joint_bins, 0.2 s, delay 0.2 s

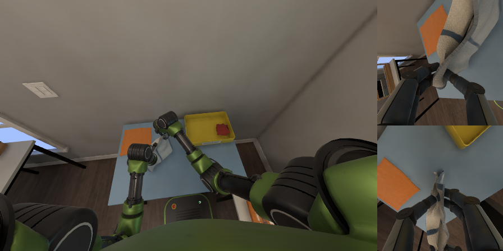R joints -33 17 95 13 -75 161, 526 95 1053, 0 -1 -100, -60 -80 0, 4, tips 0 -13 146, 12 9 148, -12 8 147. L joints -12 -16 132 6 -109 69, 404 216 1053, 44 43 -79, -39 -70 -60, 3, tips 0 13 145, 12 -8 148, -12 -7 148. Torso joints 785. Base. Head -8 56. Camera 104 -8 1779, 55 -8 -83, -14 -99 0

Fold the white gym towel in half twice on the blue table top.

128 128 128 129 129 128 0 128 128 128 128 128 128 128 128 128 128 128 128 128 128 128 0 128 128 128 128 128 128 128 128 128 128 128 128 128 128 128
